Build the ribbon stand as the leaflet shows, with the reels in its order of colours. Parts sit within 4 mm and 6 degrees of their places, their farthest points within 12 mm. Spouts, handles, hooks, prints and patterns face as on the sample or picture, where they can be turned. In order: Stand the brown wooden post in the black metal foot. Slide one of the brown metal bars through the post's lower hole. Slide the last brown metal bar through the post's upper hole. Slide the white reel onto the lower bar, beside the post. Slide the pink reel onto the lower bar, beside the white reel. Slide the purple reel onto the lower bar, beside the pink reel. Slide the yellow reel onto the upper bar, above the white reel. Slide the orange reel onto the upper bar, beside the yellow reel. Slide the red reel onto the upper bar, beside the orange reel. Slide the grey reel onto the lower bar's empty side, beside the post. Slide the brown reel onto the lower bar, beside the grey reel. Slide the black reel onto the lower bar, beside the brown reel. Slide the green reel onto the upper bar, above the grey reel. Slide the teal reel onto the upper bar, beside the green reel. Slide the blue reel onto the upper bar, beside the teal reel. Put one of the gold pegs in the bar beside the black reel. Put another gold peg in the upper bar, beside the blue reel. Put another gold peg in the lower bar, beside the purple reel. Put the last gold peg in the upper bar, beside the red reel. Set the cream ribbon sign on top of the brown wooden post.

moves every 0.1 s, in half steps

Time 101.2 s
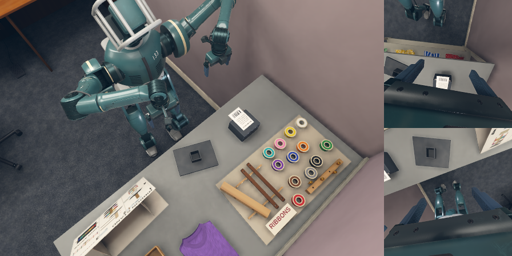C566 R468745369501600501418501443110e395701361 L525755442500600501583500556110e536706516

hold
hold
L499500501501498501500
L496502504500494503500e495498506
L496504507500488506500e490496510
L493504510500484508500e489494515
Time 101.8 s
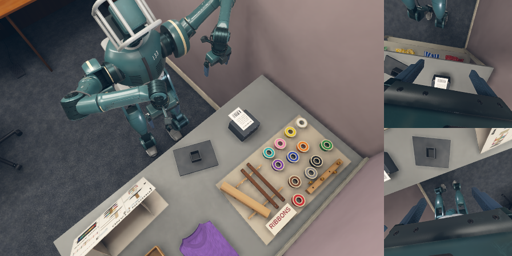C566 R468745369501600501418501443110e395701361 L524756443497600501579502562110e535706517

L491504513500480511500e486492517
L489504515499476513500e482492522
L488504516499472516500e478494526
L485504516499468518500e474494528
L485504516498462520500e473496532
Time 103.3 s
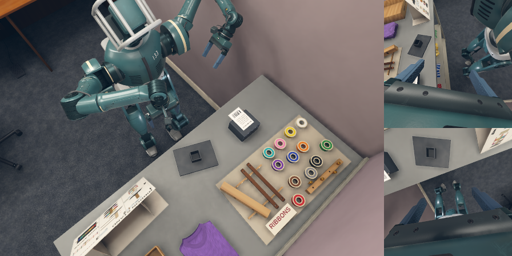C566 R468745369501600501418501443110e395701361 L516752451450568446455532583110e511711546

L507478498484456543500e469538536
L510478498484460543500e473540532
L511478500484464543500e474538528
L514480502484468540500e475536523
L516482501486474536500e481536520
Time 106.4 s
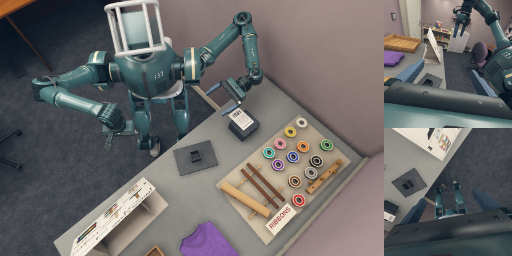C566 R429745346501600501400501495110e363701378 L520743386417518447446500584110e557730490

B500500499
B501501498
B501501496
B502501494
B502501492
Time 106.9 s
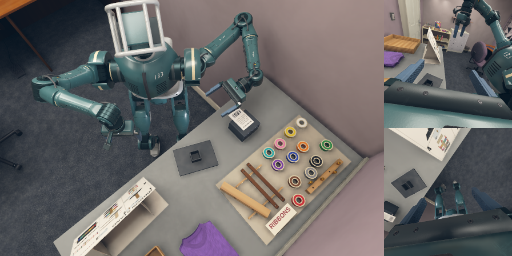C566 R429745346501600500400501496110e362701378 L519743385416517448447500585110e558730488

B502502490
B503502489
B503502488
B503502488
B503502487
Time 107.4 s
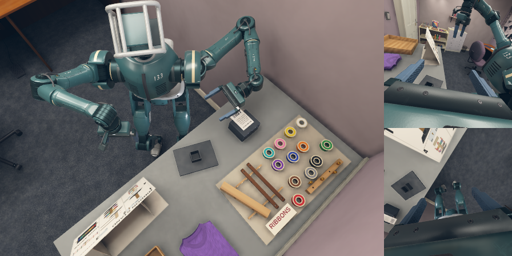C566 R425745345501600500400501501110e361701380 L518743381414518452451500587110e560730482

B504503486
B504503484
B504503484
B504502483
B504502483
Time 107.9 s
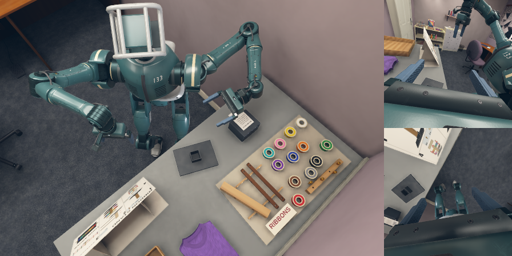C566 R421745345501600500400501507110e358701383 L515743374411517457456500590110e564730473

B504503483
B505503483
B505503482
B504503482
B504503483
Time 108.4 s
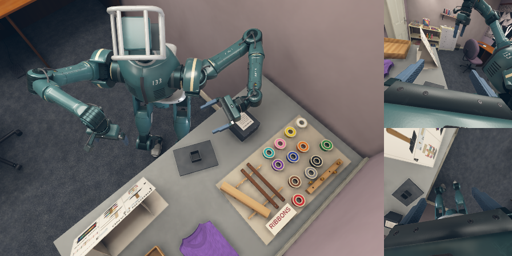C566 R415745344501600500401501513110e356701387 L511743367409518463462500593110e567730462

B504503483
B504503484
B504502484
B504502485
B504502486
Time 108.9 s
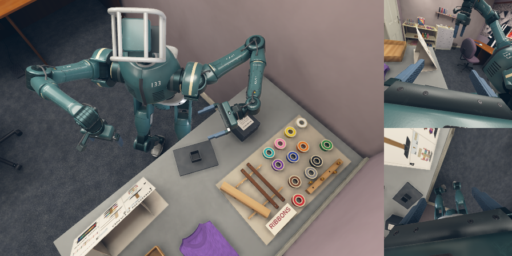C566 R410745344501600500402501519110e353701390 L508743361407517469468500595110e569730453

B503502487
B503502488
B503502489
B502502491
B502501492
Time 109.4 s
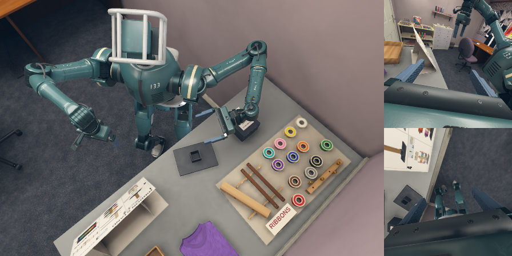C566 R407745344501600500403501524110e352701393 L505743357405518473472500596110e570730446

B502501493
B501501495
B501501496
hold
hold
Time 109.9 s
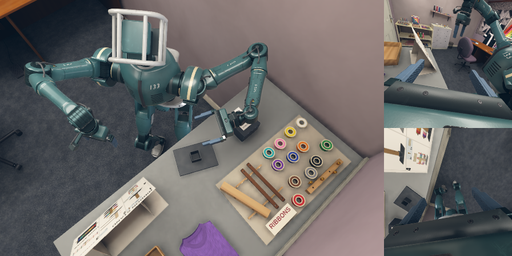C566 R405745344501600500403501525110e351701394 L504743355405517474474500597110e570730442

hold
hold
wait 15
E503500
E521501
E551502
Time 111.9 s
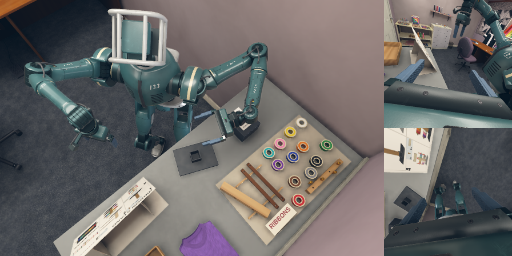C566 R405745344501600500403501525110e351701394 L504743355405517474474500597110e570730443

E583504
E605505
E610505
E595504
E563503
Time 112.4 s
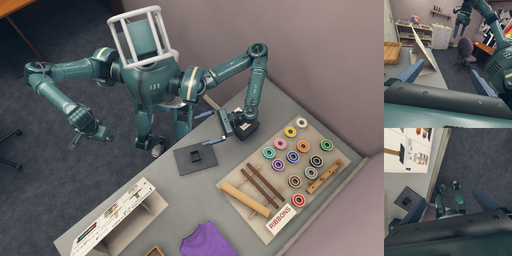C566 R405745344501600500403501525110e351701394 L504743355405517474474500597110e570730443

hold
hold
hold
hold
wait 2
R492504502
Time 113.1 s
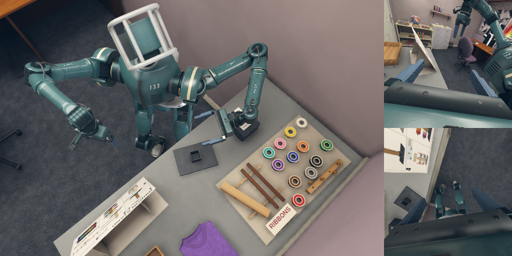C566 R405745344501600500403501525110e351701394 L504743355405517474474500597110e570730443

R479508504
R459516506
R442522508
R424528511
R413532514e441528542
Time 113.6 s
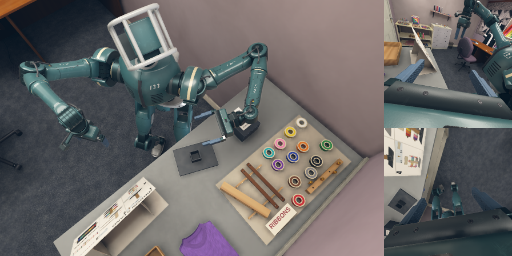C566 R393750346501600500403501525110e342706399 L504743355405517474474500597110e570730443

R408536516e442530548
R408534516e445534547
R409534517e450536547
R409536517e454536547
R408536516e459538548
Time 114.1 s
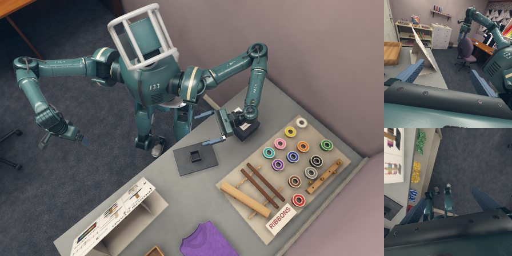C566 R368759350501600500403501525110e327715412 L504743355405517474474500597110e570730443

R408534516e464538546
R413532514e470536543
R423530513e476532537
R443522511e484522528
R464514507
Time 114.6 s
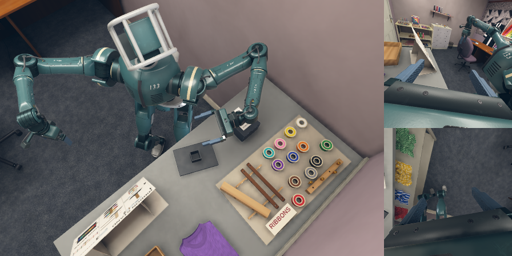C566 R347768354501600500403501525110e319724423 L503742355405517474474500597110e570730443

R483506502
hold
hold
hold
L506506494499502497460
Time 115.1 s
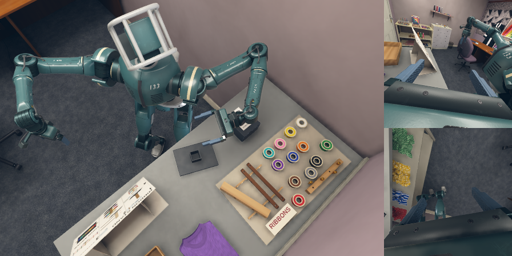C566 R344769355501600500403501525110e319725424 L504743355405518475474500597109e570730443

L511516485500506493460
L520530473498512487460
L531544462497516482462
L541556452498520476500
L547562446497524473500
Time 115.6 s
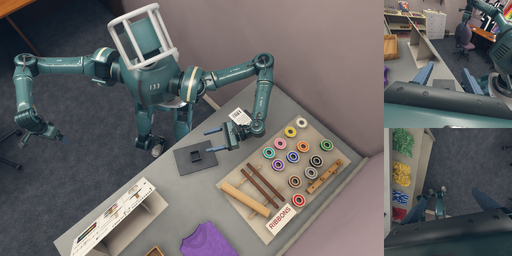C566 R345769355501600500403501525110e319725424 L512753345406533488489505599064e575730428

L547566442495526472500
L547566442495524472500
L549564443496524470500
L551564444496524470500
L552566442495524472500
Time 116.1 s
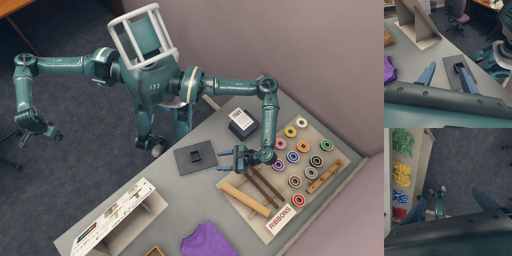C566 R344769355501600500403501525110e319725424 L526771330418556507515509599057e578738402

L550564441495524472500
L550564441495524469500
L552562442495524469500
L553562441495526472500
L553562441495526472500
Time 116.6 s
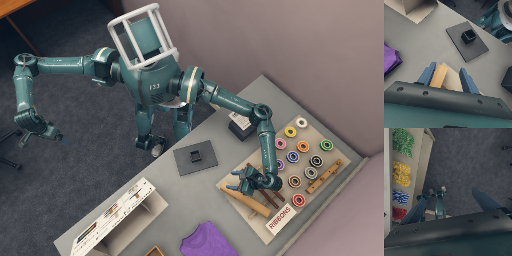C566 R345769355501600500403501525110e319725424 L540789313438576522539506592057e572754378

L552560442494524471500
L547552446495522472500
L536538461496516479500
L522522474496510486500
L514510487498506492500
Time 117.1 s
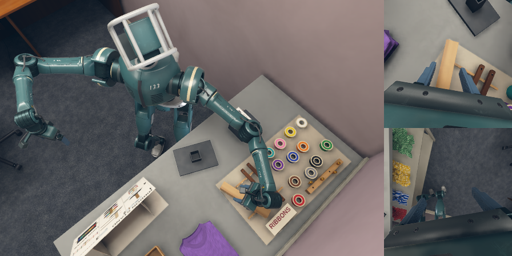C566 R345769355501600500403501525110e319725424 L550800303457586527553500585057e560759362

hold
L501500498
hold
hold
L504508498497500501500
L506520497497502501500
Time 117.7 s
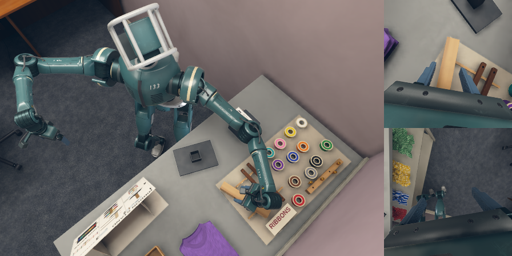C566 R344769355501600500403501525110e319725424 L550801302458587526554501584057e560759361

L505526499
L501530498
L500530500498500499500
L500530500
L500526500
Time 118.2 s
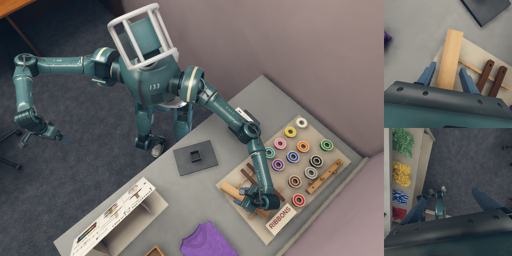C566 R345769355501600500403501525110e319725424 L551809302458587526554501584057e559762361

L500524500
L500518500
L500510500
hold
hold
L500500500500500500470
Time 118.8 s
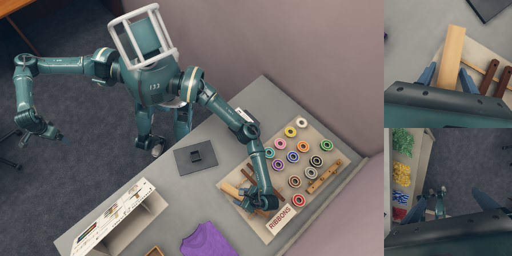C566 R344769355501600500403501525110e319725424 L551812302458587526554501584057e559763361

hold
hold
hold
hold
hold
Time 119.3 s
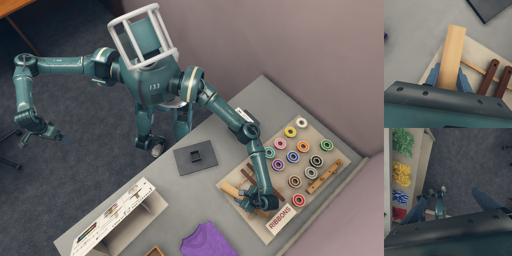C566 R344769355501600500403501525110e319725424 L551812302458587526554501584037e559763361

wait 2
L500488500
L500474500
L497456501501498498500
L495446504503494495500
L489452512506488490500
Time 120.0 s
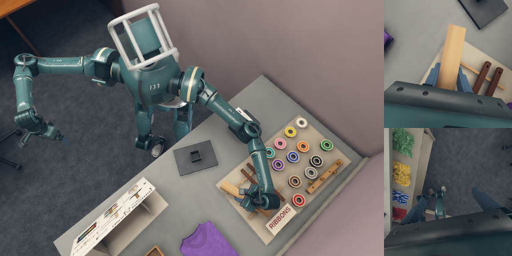C566 R345769355501600500403501525110e319725424 L550804302459587526553499585037e560760362

L485466519512480484500
L480476523515476481500
L478478522516474480500
L477480524516474480500
L479480525516476480500
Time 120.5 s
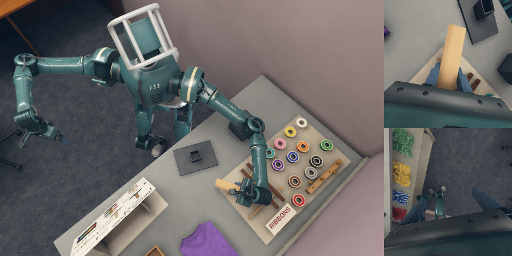C566 R345769355501600500403501525110e319725424 L545797308469590530531479593037e564758366

L479480525516476480500
L477478524515474478500e507476504
L476478525515474478500e509464505
L476476525516474480500e505466503
L477478524516474480500e501470498
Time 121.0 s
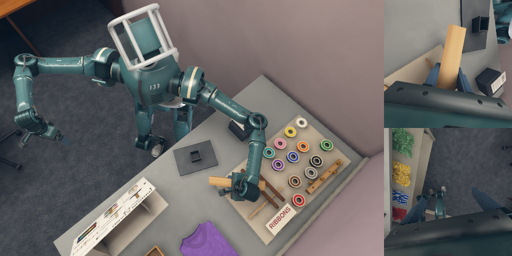C566 R344769355501600500403501525110e319725424 L539792315479590538503462592037e565752367

Re500498500 L477478524517474478500e499468497
Re501502498 L478478526517474478500e498466496
L478476526515474478500e497466498
L476476525515474478500e494464494
L476478525517474478500e491462492
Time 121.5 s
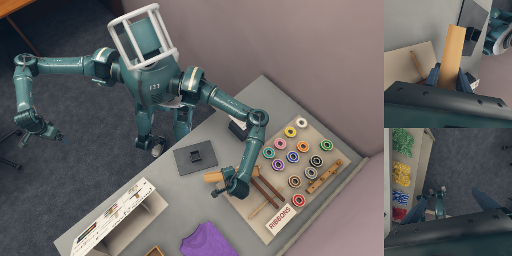C566 R345769355501600500403501525110e319725424 L532787322486587547472451582037e565743367

L476480525517476478500e491470492
L476482525516476480500e491472492
L476486525516474480500e491474495
L476488525515474478500e491476495
L474490524515474478500e492486493
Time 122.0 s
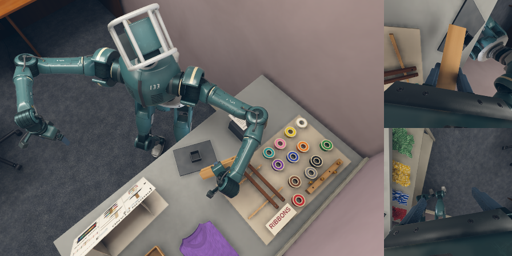C566 R345769355501600500403501525110e319725424 L526783329491581558443448564037e562735365

L474492524516474480500e492488493
L474494524517474478500
L474494524517474478500
L473496526516476480500
L475498527516476480500
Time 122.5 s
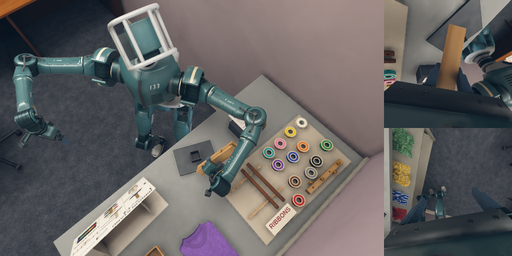C566 R345769355501600500403501525110e319725424 L518782336491573568421454539037e561733363

L474496524516474480500
L474496524516474480500
L474496524515474478500
L473496523515474478500
L473496523517474478500
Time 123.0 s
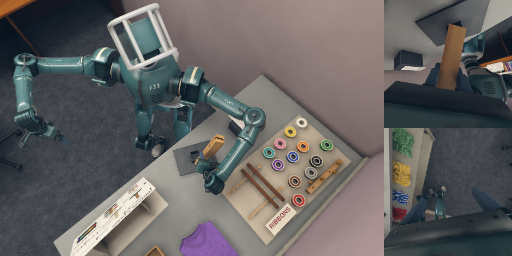C566 R345769355501600500403501525110e319725424 L511781343487564576406468512037e560733362

L472496525517474478500
L472496525516474480500
L473496523516474480500
L473496523516474480500e503508502
L473498523516476480500e507516504
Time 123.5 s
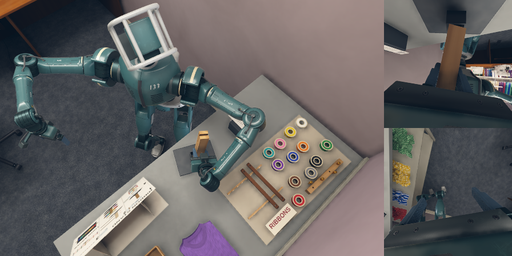C566 R344769355501600500403501525110e319725424 L504780350480555582402488484037e560733362

L477504519512480484500e509518505
L485510514510484487500
L493514508
L497516501
L500510500500500500500
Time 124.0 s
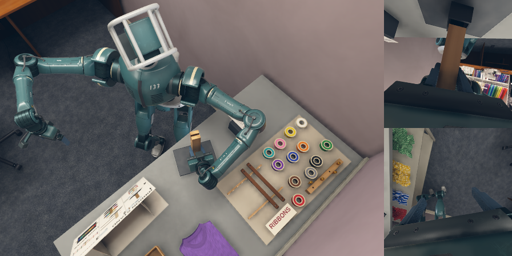C566 R345769355501600500403501525110e319725424 L500783353476550583404499473037e560736362

L500502500
hold
hold
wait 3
L499500502502498501500
L497500501503496502500
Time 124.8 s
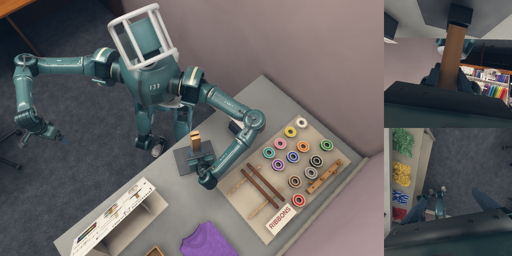C566 R344769355501600500403501525110e319725424 L500784353476550583404499472037e561737362

L497502501503498502500
L499506502503498502500
L499510502
L500514500500500500500
L500516500
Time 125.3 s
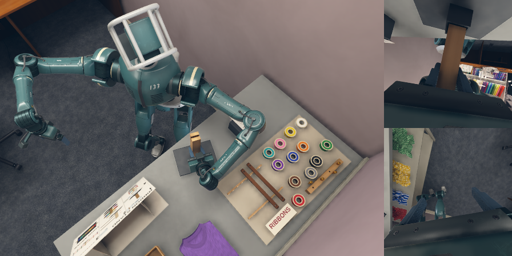C566 R345769355501600500403501525110e319725424 L500786354474548584404499471037e560738362

L500518500
L500520500e501514498
L500524500e503520499
L500526500498500499500e499512497
L500526500
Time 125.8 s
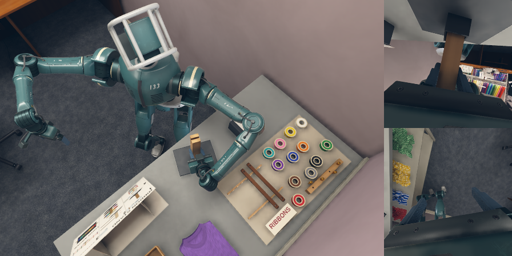C566 R345769355501600500403501525110e319725424 L500791353474548584404499471037e560740361

L500526500
L500526500497500501500
L500522500
L500518500
L500518500
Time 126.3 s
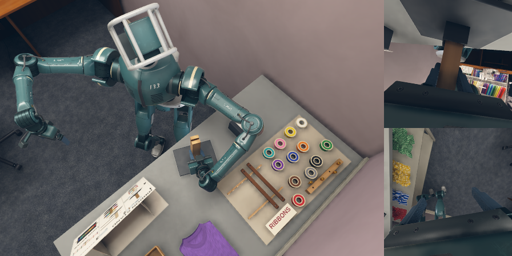C566 R344768355501600500403501525110e319725424 L500795353474548584404499471037e559741360

hold
L499512502
L499506502498498499500
L499502502500498500500
L499500502
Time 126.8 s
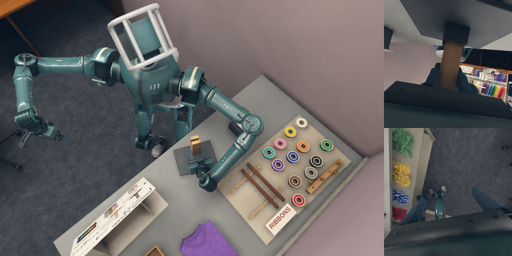C566 R344769355501600500403501525110e319725424 L500795353474548584404499471037e560742360

hold
hold
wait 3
L499500502500500500511
hold
hold
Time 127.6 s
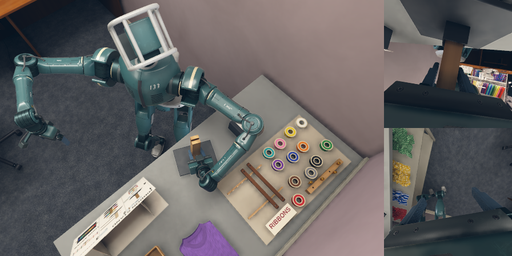C566 R344769355501600500403501525110e319725424 L499794354474548583404499471048e560742361

hold
L502498497
L503494490
L506488478
L510480467
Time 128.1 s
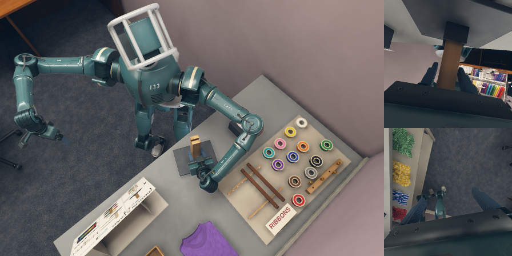C566 R345769355501600500403501525110e319725424 L500793351474548583404499470048e559741360

L511478458498500499500
L511478453496500500500
L507484451490500497500
L503494451484502495500
L498504452476502493480
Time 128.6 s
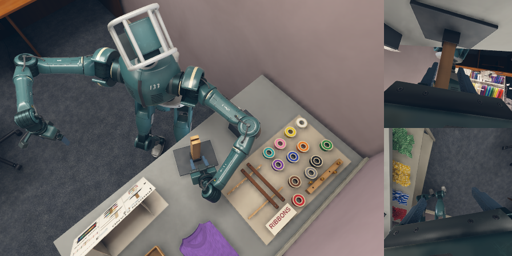C566 R345769355501600500403501525110e319725424 L503789339475555580404498471048e555739356

L493512452470502492500
L491514451467502490500e486480492
L490516450467500490500e486480492
L490516450467500490500e488484493
L492516449466502492500
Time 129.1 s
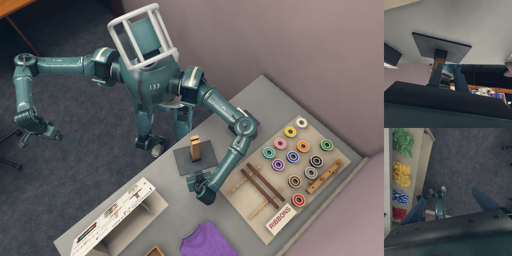C566 R344769355501600500403501525110e319725424 L500792325481578560404499472028e551735353

L492514449466502492500
L491514451467502490500
L490514453467502490500
L490512453468502491500
L493510461473500494500
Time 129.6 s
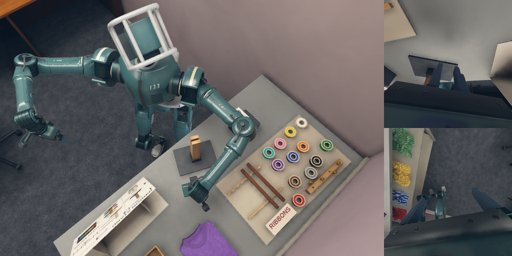C566 R344769355501600500403501525110e319725424 L498796312490594533403499474028e548732352

L494506474483500497500
L498504487490500497500
L499502495
hold
hold
